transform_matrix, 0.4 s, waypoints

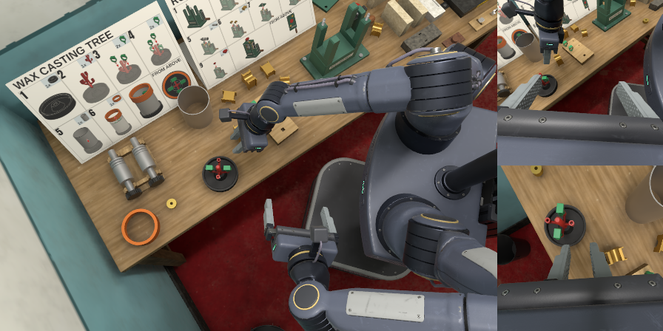R 531 50 941, 38 21 -90, 44 -90 -2, 28. L 348 208 1103, 25 -76 -60, -97 -16 -20, 110. Base. Camera 399 347 1873, 9 -25 -96, -96 -27 -2
right matrix: 0.815 0.437 0.379 0.531 0.386 -0.899 0.206 0.050 0.431 -0.022 -0.902 0.941; gripper: 0.028
left matrix: -0.057 -0.966 0.251 0.348 -0.633 -0.160 -0.757 0.208 0.772 -0.202 -0.603 1.103; gripper: 0.110
base: 0.000 0.000 0.000

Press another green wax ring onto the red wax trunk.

right matrix: 0.542 0.765 0.348 0.497 0.636 -0.643 0.426 -0.069 0.550 -0.010 -0.835 0.931
left matrix: -0.057 -0.966 0.252 0.348 -0.634 -0.160 -0.757 0.208 0.771 -0.203 -0.604 1.103
